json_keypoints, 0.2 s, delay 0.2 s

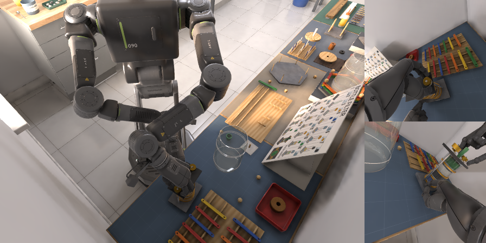R 437 107 10, 20 3 -98, 97 14 20, 0, tips 32 78 95, 29 109 121, 6 40 64, -10 37 59, -22 37 54. L 588 89 167, 1 0 -100, -48 -88 -1, 29, tips 15 -25 124, 24 -69 125, 6 -69 125, -10 -40 66, -21 -39 59. Base. Camera 865 92 893, -61 4 -79, 9 100 -2
{"right": {"points": [413.4, 103.2, 128.0, 427.4, 105.7, 8.4, 446.8, 108.6, 12.4], "thumb": [32.5, 78.1, 94.6], "index": [28.9, 109.2, 121.4], "middle": [5.5, 40.1, 64.2], "ring": [-10.0, 37.5, 59.0], "little": [-22.1, 37.4, 54.4]}, "left": {"points": [587.3, 88.2, 287.4, 576.2, 67.1, 167.2, 599.8, 109.9, 167.5], "thumb": [14.8, -25.2, 124.0], "index": [23.8, -69.1, 125.2], "middle": [6.3, -69.0, 124.7], "ring": [-10.0, -40.5, 65.7], "little": [-21.5, -38.7, 59.5]}, "base": [0.0, 0.0, 0.000]}

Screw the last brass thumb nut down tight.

{"right": {"points": [414.3, 102.9, 122.9, 425.2, 104.2, 3.0, 444.7, 107.0, 6.4], "thumb": [32.4, 78.3, 94.4], "index": [27.0, 101.2, 124.4], "middle": [5.5, 39.9, 65.0], "ring": [-10.0, 37.7, 59.1], "little": [-21.7, 37.5, 55.2]}, "left": {"points": [588.7, 88.7, 287.5, 578.9, 71.2, 167.4, 598.9, 107.1, 167.5], "thumb": [14.8, -29.2, 124.0], "index": [23.7, -65.0, 125.2], "middle": [6.3, -64.9, 124.7], "little": [-21.0, -38.8, 59.0]}, "base": [-0.1, 0.0, 0.000]}
